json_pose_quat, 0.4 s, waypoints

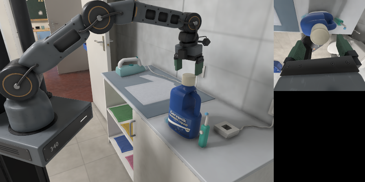R 557 365 1114, 10 6 -99, 85 -52 5, 89. Camera 588 -414 1367, -29 86 -43, 95 31 0
{"arm": {"position": [0.557, 0.365, 1.114], "rotation": [0.004, -0.870, -0.489, -0.057], "gripper": 0.089}}

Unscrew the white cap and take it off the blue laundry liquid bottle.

{"arm": {"position": [0.565, 0.369, 1.066], "rotation": [-0.004, -0.872, -0.490, -0.003], "gripper": 0.068}}
